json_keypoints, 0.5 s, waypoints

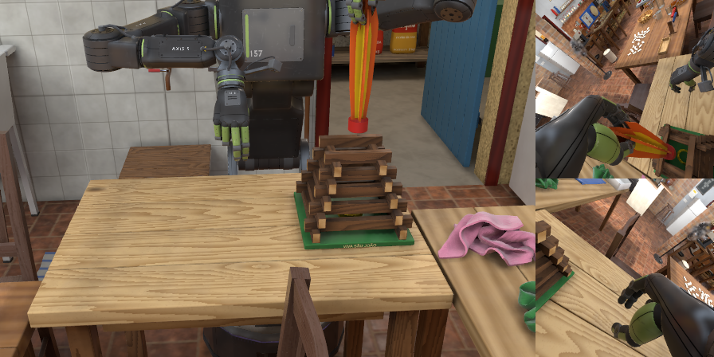R 459 -98 196, 0 0 -100, 100 1 -1, 31, tips 15 24 125, 24 69 125, 7 70 125, -10 41 66, -21 39 60. L 465 162 490, 1 0 -100, -73 69 0, 14, tips 15 -33 124, 24 -62 125, 6 -62 125, -10 -43 56, -22 -42 51. Base. Camera 1632 -93 733, -89 4 -46, 5 100 -1
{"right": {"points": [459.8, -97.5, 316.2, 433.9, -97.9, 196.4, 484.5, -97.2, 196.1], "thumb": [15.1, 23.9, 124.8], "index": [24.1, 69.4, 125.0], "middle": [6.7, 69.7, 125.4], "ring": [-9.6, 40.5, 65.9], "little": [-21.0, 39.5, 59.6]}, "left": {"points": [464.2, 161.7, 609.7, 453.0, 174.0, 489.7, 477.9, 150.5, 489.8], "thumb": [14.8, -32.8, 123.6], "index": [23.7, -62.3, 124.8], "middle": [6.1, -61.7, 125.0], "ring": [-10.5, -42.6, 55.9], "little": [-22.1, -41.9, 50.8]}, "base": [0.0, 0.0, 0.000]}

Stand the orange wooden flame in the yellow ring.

{"right": {"points": [460.3, -97.3, 316.0, 434.2, -97.7, 196.1, 485.0, -97.1, 195.9], "thumb": [15.1, 24.0, 124.8], "index": [24.1, 69.5, 125.0], "middle": [6.7, 69.8, 125.3], "ring": [-9.6, 40.4, 65.3], "little": [-20.8, 39.5, 59.8]}, "left": {"points": [454.0, 159.4, 603.2, 446.5, 166.4, 483.2, 461.0, 152.2, 483.2], "thumb": [15.9, -46.8, 119.2], "index": [22.9, -56.0, 123.0], "middle": [6.0, -55.4, 122.8], "ring": [-10.7, -42.9, 55.8], "little": [-21.7, -41.9, 50.7]}, "base": [0.1, 0.1, 0.000]}
